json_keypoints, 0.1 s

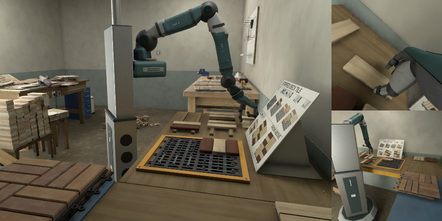R 522 -289 38, 4 5 -100, 78 -62 0, 35, tips 15 12 125, 15 82 125, 6 43 74. Base. Camera -356 -1254 366, 38 90 -22, 92 -39 0
{"arm": {"points": [517.5, -294.6, 157.9, 500.4, -271.5, 38.1, 543.6, -306.0, 38.1], "thumb": [15.0, 12.3, 124.5], "index": [15.2, 81.7, 125.3], "middle": [6.1, 43.3, 74.2]}, "base": [0.0, 0.0, 0.000]}

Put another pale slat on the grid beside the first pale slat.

{"arm": {"points": [519.2, -291.9, 160.8, 502.0, -268.9, 41.0, 545.3, -303.1, 41.0], "thumb": [15.1, 11.9, 124.5], "middle": [5.8, 43.3, 73.6]}, "base": [0.1, 0.0, 0.000]}
